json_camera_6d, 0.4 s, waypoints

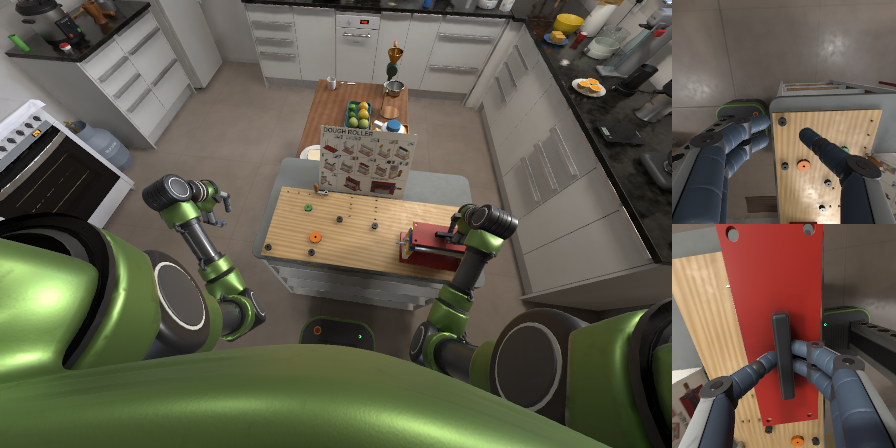R 406 40 791, 0 47 88, -18 87 -46, 10, tips 0 -13 144, 12 14 146, -12 13 147. L -384 -30 767, 0 46 89, 26 -85 45, 33, tips 0 25 145, 12 -24 147, -12 -24 147. Base. Head 8 62. Camera 1825, 0 -47 -88
{"right": {"position": [0.406, 0.040, 0.791], "rotation": [0.984, 0.155, -0.084, -0.176, 0.869, -0.462], "gripper": 0.010, "thumb": [0.000, -0.013, 0.144], "index": [0.012, 0.014, 0.146], "middle": [-0.012, 0.013, 0.147]}, "left": {"position": [-0.384, -0.030, 0.767], "rotation": [-0.965, -0.233, 0.124, 0.264, -0.855, 0.447], "gripper": 0.033, "thumb": [0.000, 0.025, 0.145], "index": [0.012, -0.024, 0.147], "middle": [-0.012, -0.024, 0.147]}, "base": [0.000, 0.000, 0.000], "head": [0.133, 1.081]}

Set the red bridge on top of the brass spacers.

{"right": {"position": [0.410, 0.042, 0.796], "rotation": [0.984, 0.168, -0.061, -0.175, 0.837, -0.518], "gripper": 0.000, "thumb": [0.000, 0.007, 0.134], "index": [0.012, -0.004, 0.137], "middle": [-0.012, -0.006, 0.139]}, "left": {"position": [-0.384, -0.030, 0.767], "rotation": [-0.965, -0.233, 0.124, 0.264, -0.855, 0.447], "gripper": 0.033, "thumb": [0.000, 0.025, 0.145], "index": [0.012, -0.025, 0.147], "middle": [-0.012, -0.025, 0.147]}, "base": [0.000, 0.000, 0.000], "head": [0.133, 1.081]}
